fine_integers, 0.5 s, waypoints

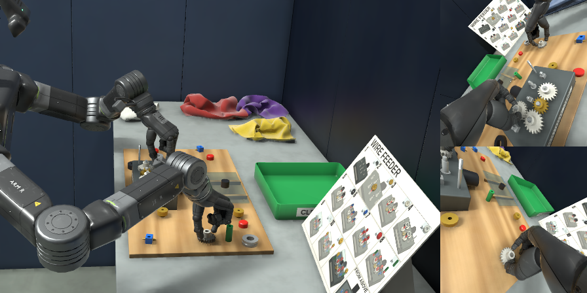R 587 -219 35, 0 0 -100, 80 60 0, 17, tips 15 24 124, 15 70 125, 7 43 74, -10 40 66, -22 39 59. L 499 72 90, 1 0 -100, -86 52 -1, 5, tips 15 -32 124, 16 -60 126, 6 -44 64, -10 -43 57, -22 -42 52. Base. Camera 340 -1445 762, 19 91 -38, 98 -18 8
58726,-21923,3543,-13987,-28079,20,1705,1477,2431,12437,1495,6969,12504,669,4303,7367,-963,3992,6560,-2166,3899,5920,49924,7222,8960,-15427,27301,-47,520,1539,-3182,12425,1598,-5988,12570,620,-4416,6442,-1023,-4290,5729,-2152,-4161,5204,0,0,0

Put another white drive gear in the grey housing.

58737,-21926,3570,-13992,-28081,13,997,1477,2931,12437,1495,6569,12504,664,4312,7350,-967,3984,6560,-2147,3928,5834,50010,7228,8696,-15431,27298,-45,470,1492,-3118,12427,1598,-5973,12566,615,-4447,6416,-1074,-4330,5637,-2164,-4176,5138,-3,6,2
